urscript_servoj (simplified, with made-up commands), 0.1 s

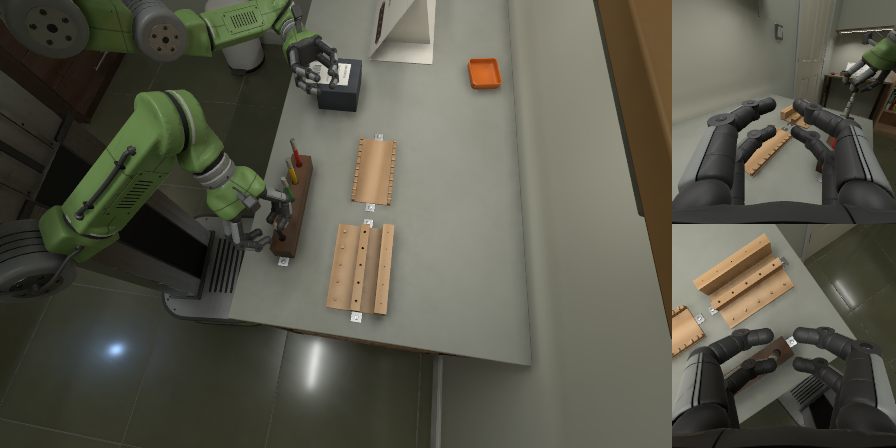R joints -37 -35 55 97 101 134 -75, 402 -100 162, 38 -30 -87, -62 -79 0, 19, tips 18 -17 131, 18 17 131, -18 17 130, -18 -16 129. L joints 45 -15 57 33 135 -132 34, 477 251 190, 49 -87 0, -87 -49 0, 18, tips 18 17 147, 18 -17 147, -18 -17 147, -18 17 146. Torso joints 778. Base. Camera 561 -295 716, -7 37 -93, 100 6 -5
right: servoj([-0.6503, -0.6160, 0.9556, 1.6868, 1.7639, 2.3413, -1.3065])
right: rq_move(217)
right: set_thumb([0.018, -0.017, 0.131])
right: set_index([0.018, 0.017, 0.131])
right: set_middle([-0.018, 0.017, 0.130])
right: set_ring([-0.018, -0.016, 0.129])
left: servoj([0.7836, -0.2540, 0.9913, 0.5817, 2.3517, -2.3097, 0.5903])
left: rq_move(219)
left: set_thumb([0.018, 0.017, 0.147])
left: set_index([0.018, -0.017, 0.147])
left: set_middle([-0.018, -0.017, 0.147])
left: set_ring([-0.018, 0.017, 0.146])
set_torso([0.778])
set_base([0.000, 0.000, 0.0000])

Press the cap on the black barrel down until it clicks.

right: servoj([-0.6492, -0.6054, 0.9280, 1.6845, 1.7839, 2.3163, -1.2819])
right: set_middle([-0.018, 0.016, 0.130])
right: set_ring([-0.018, -0.017, 0.130])
left: servoj([0.7826, -0.2536, 0.9910, 0.5819, 2.3503, -2.3078, 0.5896])
left: rq_move(220)
left: set_index([0.018, -0.016, 0.147])
set_base([0.000, 0.000, 0.0001])
